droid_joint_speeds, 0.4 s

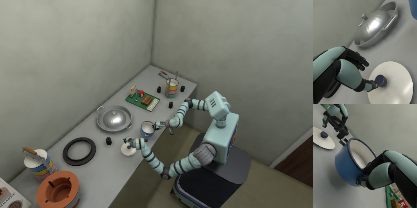R joints 84 20 -67 107 46 -104 109, 520 123 100, 38 13 -92, 86 32 40, 0, tips 12 31 105, 18 41 105, 4 45 105. L joints 41 29 16 102 64 -103 27, 617 340 72, 18 -3 -98, -97 16 -18, 37, tips 13 -14 105, 18 -64 106, 3 -64 105. Torso joints 151. Base. Camera 119 941 1312, 32 -63 -71, -85 -52 8

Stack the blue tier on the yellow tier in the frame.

[0.06, 0.46, 0.38, 0.42, 0.61, -0.39, 0.00, 1.00, 0.004, 0.001, 0.000, 0.001, 0.003, 0.000, 0.000, 0.000, 0.000, 0.00, 0.00, 0.00, 0.00, 0.01, -0.01, 0.00, 0.54, 0.000, 0.000, 0.000, 0.000, 0.000, 0.000, 0.000, 0.000, 0.000, -0.002, 0.000, 0.000, 0.000]
